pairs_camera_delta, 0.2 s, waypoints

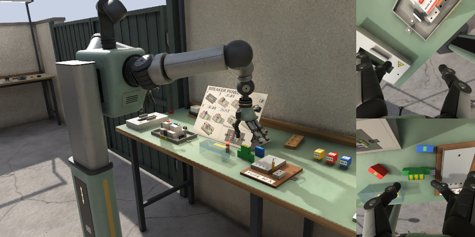R 308 85 1325, 6 96 29, 61 19 -77, 66, tips 0 -42 145, 23 103 129, 0 41 147, -23 102 129. L -199 -62 1758, 6 95 30, -26 31 -91, 104, tips 0 61 145, 23 -99 133, 0 -60 146, -23 -102 129. Base. Camera 603, -6 -95 -29

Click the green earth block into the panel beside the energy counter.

R: position x=+2 y=+10 z=+4 grip=+1 thumb thumb_x=+0 thumb_y=+0 thumb_z=+0 index index_x=+0 index_y=+0 index_z=+0 middle middle_x=+0 middle_y=+0 middle_z=+0 ring ring_x=+0 ring_y=+0 ring_z=+0 | L: position x=+0 y=+0 z=+0 rotation rx=-0.1 ry=+0.0 rz=+0.0 grip=+1 thumb thumb_x=+0 thumb_y=+0 thumb_z=+0 index index_x=+0 index_y=-3 index_z=-3 middle middle_x=+0 middle_y=+0 middle_z=+0 ring ring_x=+0 ring_y=+0 ring_z=+0 | base forward=+0 left=+0 turn_left=+0.0
